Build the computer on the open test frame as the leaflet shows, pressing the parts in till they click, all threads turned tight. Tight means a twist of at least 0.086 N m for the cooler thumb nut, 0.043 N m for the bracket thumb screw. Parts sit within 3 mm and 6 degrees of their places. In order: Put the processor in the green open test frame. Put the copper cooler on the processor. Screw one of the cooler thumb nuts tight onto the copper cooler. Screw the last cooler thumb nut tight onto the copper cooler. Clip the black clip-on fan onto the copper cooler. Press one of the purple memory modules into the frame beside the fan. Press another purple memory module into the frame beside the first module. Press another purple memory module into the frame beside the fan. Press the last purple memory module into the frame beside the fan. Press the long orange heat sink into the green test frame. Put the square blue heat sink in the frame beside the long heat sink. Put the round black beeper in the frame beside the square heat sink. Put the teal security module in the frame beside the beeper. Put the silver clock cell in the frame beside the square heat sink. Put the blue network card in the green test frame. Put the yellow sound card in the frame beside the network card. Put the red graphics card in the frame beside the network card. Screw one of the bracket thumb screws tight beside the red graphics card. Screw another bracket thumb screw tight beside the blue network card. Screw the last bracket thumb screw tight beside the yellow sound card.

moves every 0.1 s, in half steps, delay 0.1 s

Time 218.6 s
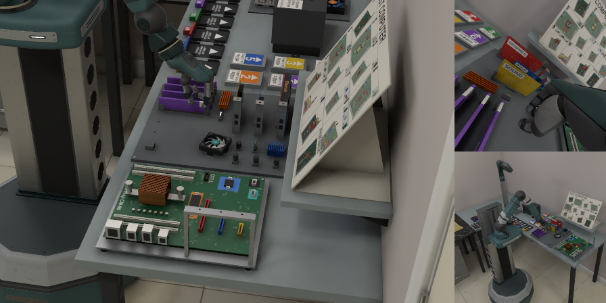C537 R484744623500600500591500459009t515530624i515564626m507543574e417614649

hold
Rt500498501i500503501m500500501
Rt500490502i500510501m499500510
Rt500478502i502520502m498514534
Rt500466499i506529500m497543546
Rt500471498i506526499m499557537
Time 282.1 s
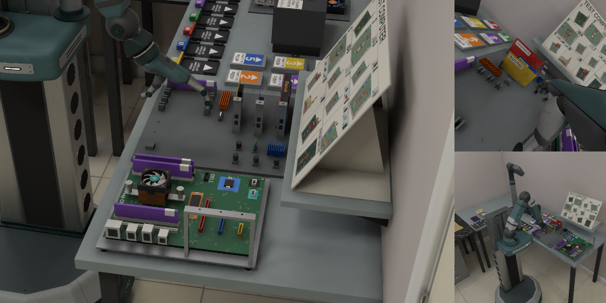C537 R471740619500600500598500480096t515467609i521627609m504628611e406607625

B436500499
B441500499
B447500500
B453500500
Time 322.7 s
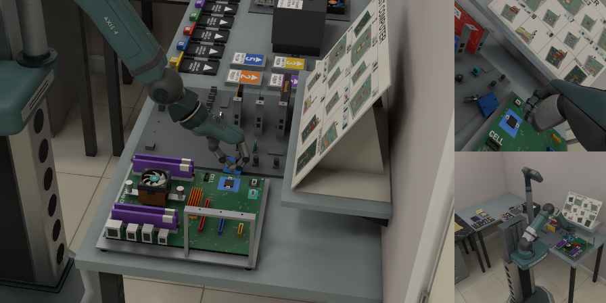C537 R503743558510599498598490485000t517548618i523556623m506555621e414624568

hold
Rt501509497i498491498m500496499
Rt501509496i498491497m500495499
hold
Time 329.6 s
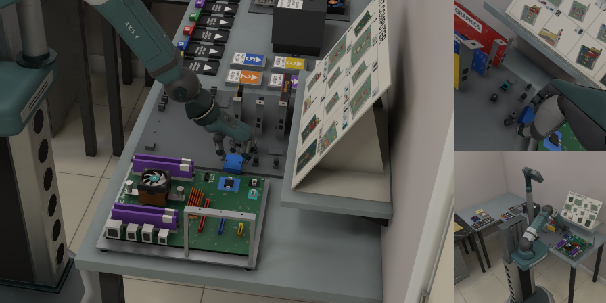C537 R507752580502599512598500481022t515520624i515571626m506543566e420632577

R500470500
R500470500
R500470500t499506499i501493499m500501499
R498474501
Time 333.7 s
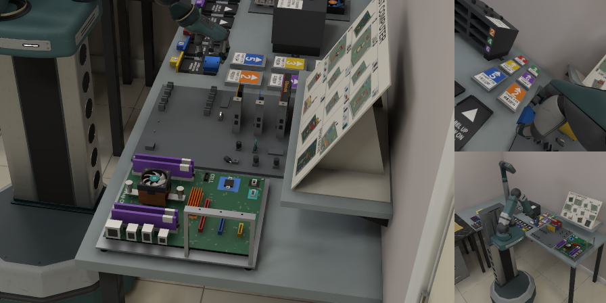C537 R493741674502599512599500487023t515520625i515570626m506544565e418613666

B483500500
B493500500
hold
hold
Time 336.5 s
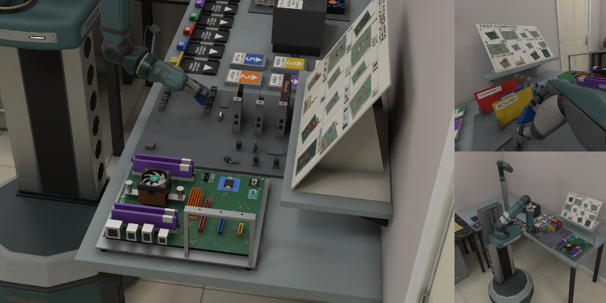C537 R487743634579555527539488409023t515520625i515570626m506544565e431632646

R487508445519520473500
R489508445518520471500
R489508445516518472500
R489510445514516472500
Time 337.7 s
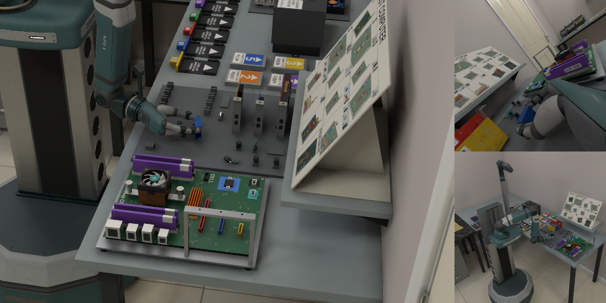C537 R483750608598517509509500400023t514520625i515570626m506544565e433655628

R500504500499500503500
R500508500499500504500
R500510500499500504500
R500510500499500504500
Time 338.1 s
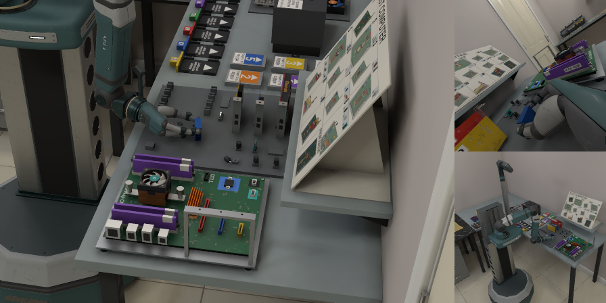C537 R483751607598519509509500400023t514520625i515570626m506544565e433655628

R500510500
R498508501
hold
R496502499
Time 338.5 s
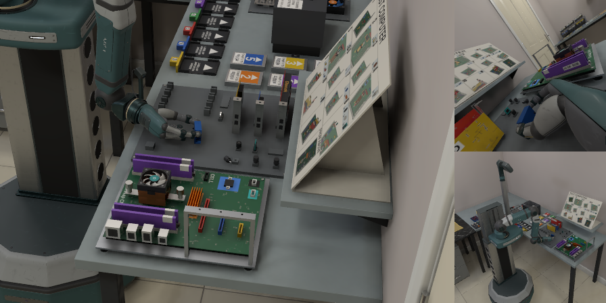C537 R483753607597521509510500400023t515520625i515570626m506544565e433657628

R494500500501500502500
R491500499499500504500
R489498499498500507500
R487498500499500509500
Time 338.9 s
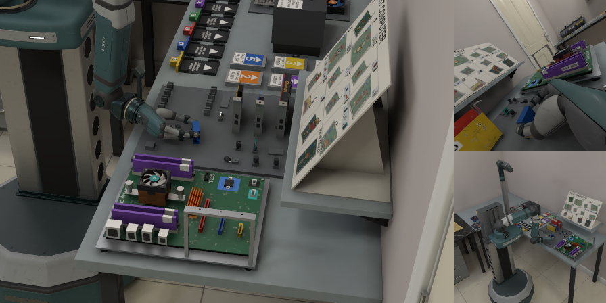C537 R481753607597523509509500400023t515520625i515570626m506544565e433656628

R487498500500500513500
R487498498500500513500
R487500498500500515500
R489502499498500515500
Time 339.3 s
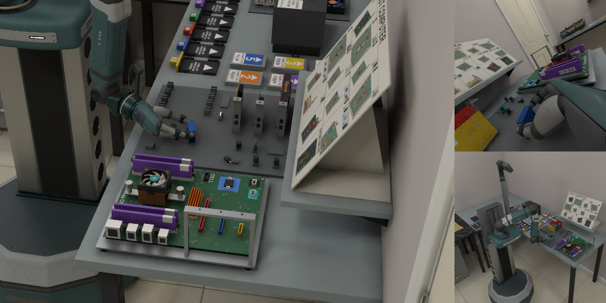C537 R479753607595530508509500400023t515520625i515570626m506544565e432652627

R494500500
hold
hold
hold
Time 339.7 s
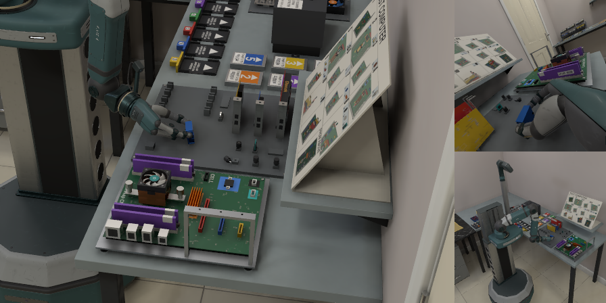C537 R478753607593536509509500400023t516520625i515570626m506544565e430649627

R496502499
R494504500
R491504499501500502500
R489502499499500504500i501495499
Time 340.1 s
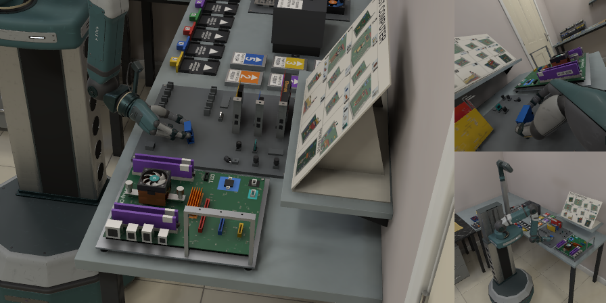C537 R477753607593536508509500400023t516520625i515570626m506544565e430649627

R489502499500500506500
R489502499500500508500t498507498
R489504499500500513500
R489504499498498513500
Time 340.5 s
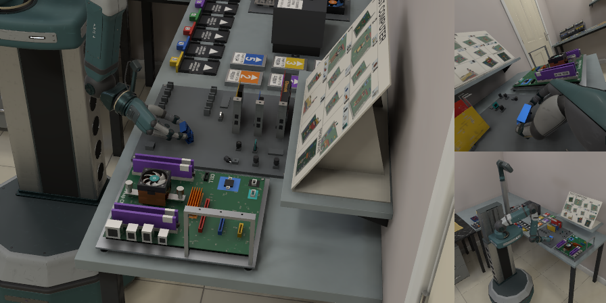C537 R474754607591541508509500400022t515520625i516571626m506544565e429648627

R491504499498498515500
R491504499498498515500
R491504499498498515500
R491504499498498515500
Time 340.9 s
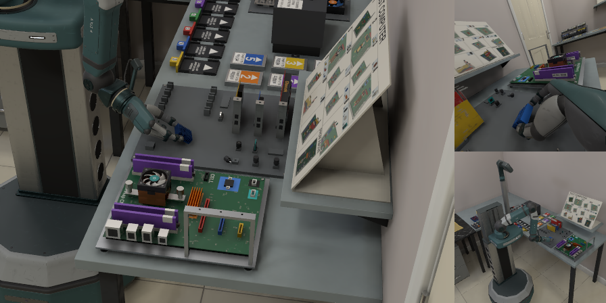C537 R472755607586550509510500401022t514520624i516571626m506544565e428644627

R491506499498496515500
R494506500498496513500
R496506499498496513500
R496504499499496511500t501506500i500493499
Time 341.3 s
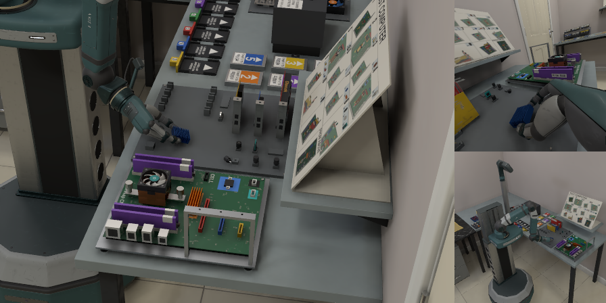C537 R471757606580559510513500401022t514520624i516571626m506544565e426640627

R496504499500498508500
R496504499500498506500
hold
hold
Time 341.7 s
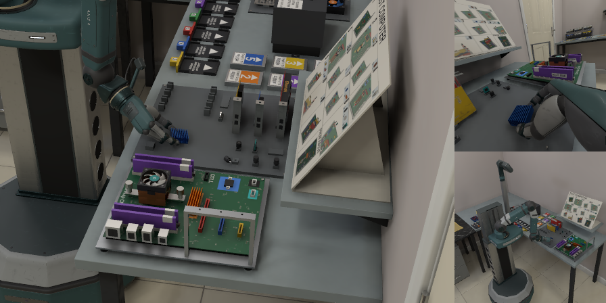C537 R470758606577563511514500401023t514520625i515571626m506544565e425639627

hold
Rt500503499i500497499
Rt500499500i500499500
Rt500498500i500502500
Rt500496500i500504500
Rt500492500i500510500m500500502
Rt500494500m500499505
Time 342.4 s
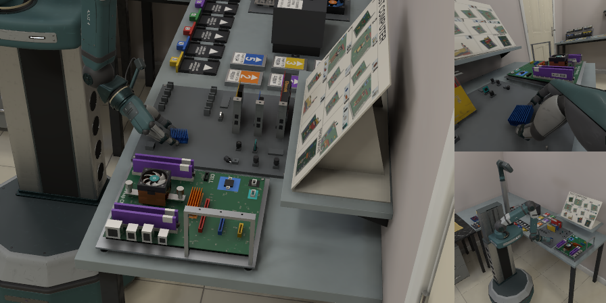C537 R470758606577563511514500401026t514517625i515573626m506544565e425639627

Rt501498500i500505500m500499507
Rm500500506
Rm500500504
hold
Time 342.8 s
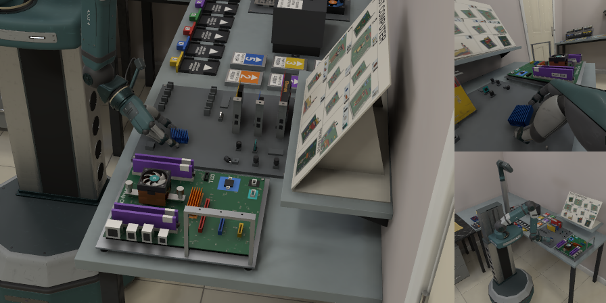C537 R470758606577563511514500401034t515513625i515581626m506543572e425639627

R500490500
R500470500m500500501
R503456510497496503500
R508458525492488509500
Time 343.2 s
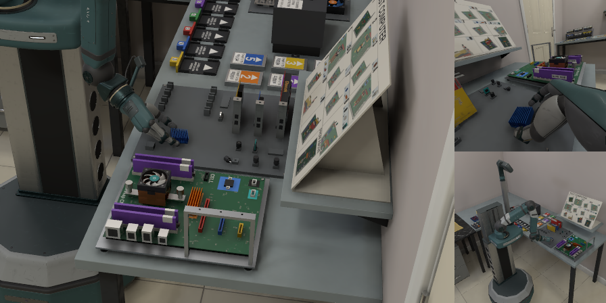C537 R470754606577563511514500401034t515513625i515581626m506543574e423633629

R513470540490480516500
R518482549488474521500
R517488555486472521500
R520492557486470521500
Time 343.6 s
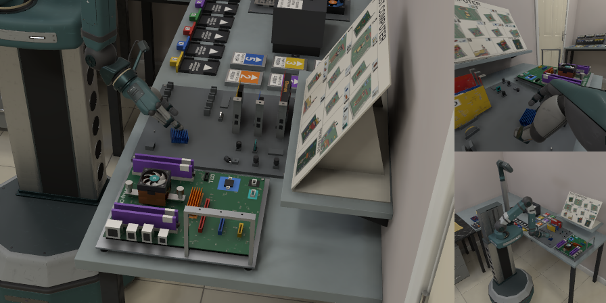C537 R472749613568571516527496404034t515513625i515581626m506543574e421627635

R519494555488470521500
R517494555487470519500
R517494555486470517500
R518494557485468517500
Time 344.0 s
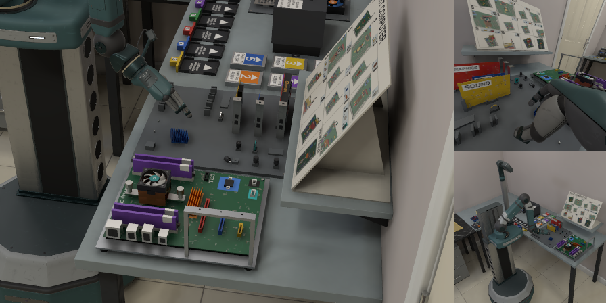C537 R475748626551583521549491413034t515513625i515581626m506543574e421620644

R519494555487468519500
R519494555486470517500
R519494555486468517500
R517496555486468515500
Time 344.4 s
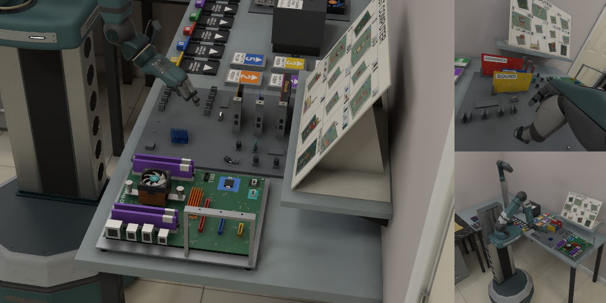C537 R478747635538590522566490426034t515513625i515581626m506543574e420618649

R517496555486468515500
R517496555486468515500
R517494555486468515500
R517494555485468513500
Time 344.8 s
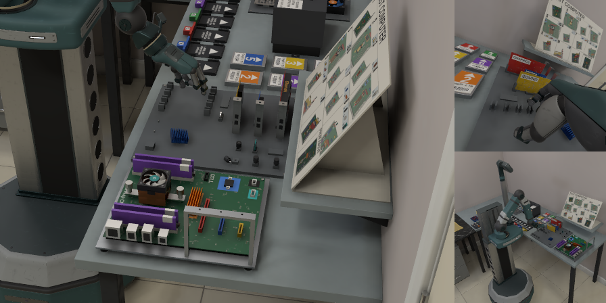C537 R480747646522596519582492444034t515513625i515581626m506543574e420615656

R516496556487468512500
R516496556487468512500
R517496555485466513500
R517496555485466511500
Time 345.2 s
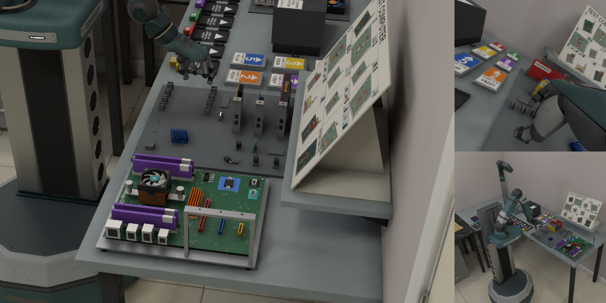C537 R484746658508599511595496468034t515513625i515581626m506543574e419613664

R514496552487468511500
R513496546488472510500
R510498539492478507500
R507498529495484504500
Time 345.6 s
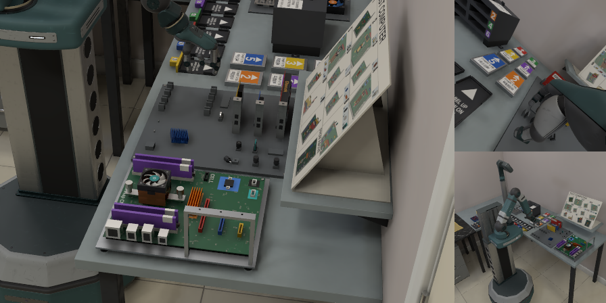C537 R486745666500600503599501488034t515513625i515581626m506543574e420613667

R504500520497490503500
hold
hold
hold
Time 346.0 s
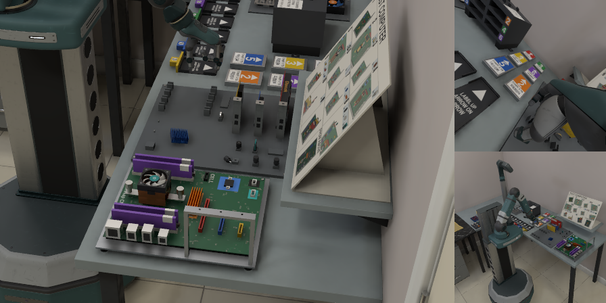C537 R487745670497600500600503496034t515513625i515581626m506543574e420613670

Ri500501500m500500501
Rt500494501i502507501m499501512
Rt500485501i505516501m499514534
Rt500479499i506521499m499544546
Rt500482497i506515498m501557536
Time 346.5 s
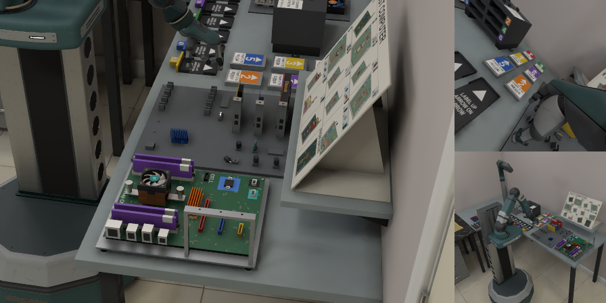C537 R487745671497600500600503495054t515502626i518594627m505549600e420613670

Ri504509498m501541515
Rm501525502
hold
Rt500499500
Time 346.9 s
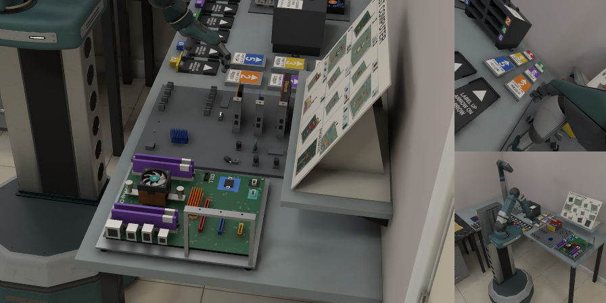C537 R487745671497600500600503495096t515488623i523604625m506604626e420613670

B501500500
B507500500
B517500500
B529500499
